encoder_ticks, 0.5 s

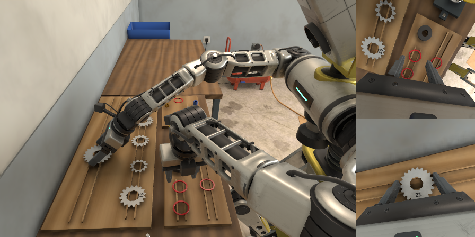R joints 93 -7 -117 40 76 -46 58, 701 24 32, 68 5 -73, 8 -100 0, 86. L joints 109 49 -108 110 105 -69 -17, 430 150 76, 6 -23 -97, -97 -26 0, 55. Torso joints 294. Base. Camera 428 584 554, 2 -82 -57, -100 -4 1
3101,1963,719,2498,2916,1529,2710,86,3289,2600,823,3299,3241,1258,1851,55,294,0,0,2048

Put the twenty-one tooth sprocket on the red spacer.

3238,2053,711,2726,2921,1471,2810,77,3289,2601,823,3299,3241,1257,1850,55,293,0,0,2048
